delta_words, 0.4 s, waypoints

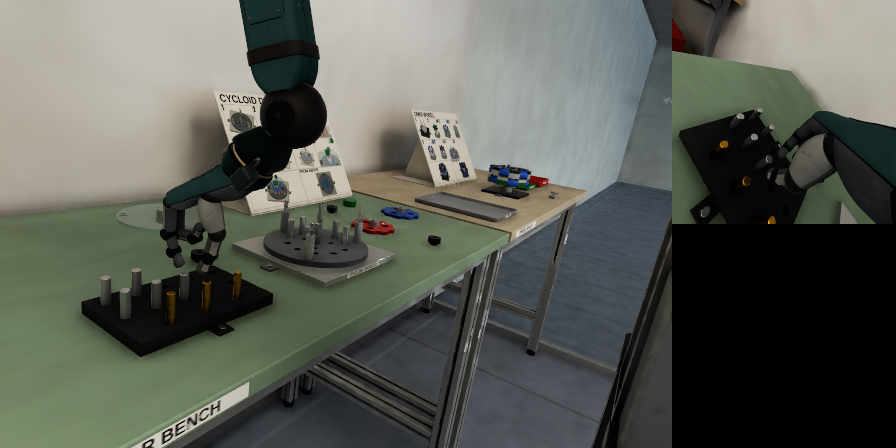R -163 234 568, -3 100 2, -94 -4 33, 10, tips 15 29 124, 15 65 125, 6 43 74. Base. Camera 297, 3 27 96, 99 -12 0

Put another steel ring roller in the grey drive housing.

R left 3 down 14 near 11 ccw 1 open 1t500500500i500499500m500500500
